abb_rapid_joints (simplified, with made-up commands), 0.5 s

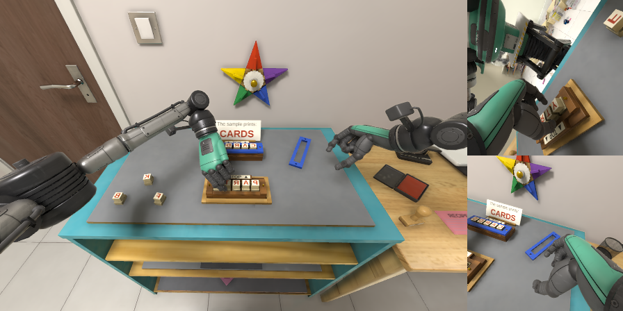R joints 47 82 -43 115 -96 44 -140, 509 -266 132, 1 46 -89, 100 -1 1, 34, tips 15 13 124, 15 81 125, 6 44 74, -10 40 66, -21 39 60. L joints 75 22 -67 67 110 -107 -140, 470 38 68, -2 -45 -89, 100 0 -3, 22, tips 15 -21 124, 15 -72 126, 6 -45 71, -10 -40 64, -22 -40 58. Torso joints 237. Base. Head 1 36. Camera 146 2 473, 73 2 -69, 2 -100 0
T_ROB_R: MoveAbsJ [47.3,82.1,-43.2,114.9,-96.2,44.1,-140.4], v10, fine, tool0;
T_ROB_R: g_MoveTo 33.8;
T_ROB_R: Set_thumb [14.8,13.3,124.3];
T_ROB_R: Set_index [14.8,80.6,125.3];
T_ROB_R: Set_middle [6.2,43.5,74.2];
T_ROB_R: Set_ring [-9.6,40.4,65.6];
T_ROB_R: Set_little [-21.0,39.3,59.7];
T_ROB_L: MoveAbsJ [74.8,21.8,-67.2,67.4,109.8,-106.8,-139.9], v10, fine, tool0;
T_ROB_L: g_MoveTo 21.8;
T_ROB_L: Set_thumb [15.3,-21.4,124.2];
T_ROB_L: Set_index [15.0,-71.8,125.9];
T_ROB_L: Set_middle [6.4,-44.5,71.1];
T_ROB_L: Set_ring [-10.0,-40.1,63.9];
T_ROB_L: Set_little [-21.7,-39.6,57.7];
Set_torso [237.1];
Set_base [0.0,0.0,0.0];
Set_head [1.4,35.7];

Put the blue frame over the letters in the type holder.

T_ROB_R: Set_thumb [14.9,12.8,124.8];
T_ROB_R: Set_index [14.8,80.8,125.4];
T_ROB_R: Set_middle [6.2,43.7,73.8];
T_ROB_R: Set_ring [-9.6,40.5,64.8];
T_ROB_R: Set_little [-20.7,39.4,59.8];
T_ROB_L: MoveAbsJ [84.8,34.7,-77.8,77.0,116.0,-108.8,-138.0], v200, fine, tool0;
T_ROB_L: g_MoveTo 20.3;
T_ROB_L: Set_thumb [15.3,-22.4,124.2];
T_ROB_L: Set_index [14.8,-71.7,125.9];
T_ROB_L: Set_middle [6.4,-43.3,73.7];
T_ROB_L: Set_ring [-10.0,-40.4,65.4];
T_ROB_L: Set_little [-20.9,-38.7,59.8];
Set_head [1.3,35.6];
